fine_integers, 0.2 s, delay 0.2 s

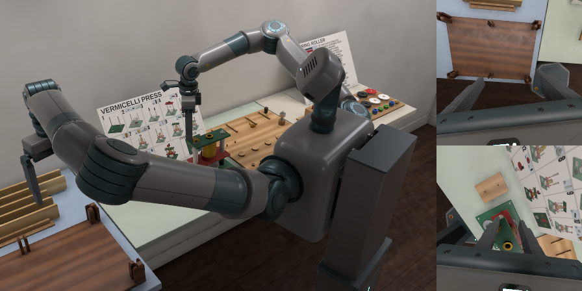R 599 -62 191, -1 0 -100, 68 -73 -1, 48. L 501 521 340, 0 0 -100, 0 -100 0, 128. Base. Camera -373 969 1080, 52 -65 -56, -77 -64 3
59925,-6187,19053,-29183,-11479,131,4788,50107,52082,33994,31394,14,-22,12800,0,0,0

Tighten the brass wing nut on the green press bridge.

57786,-9759,18975,-28452,-13207,15,4730,50095,51953,34060,31413,13,-22,12800,4,-3,-3
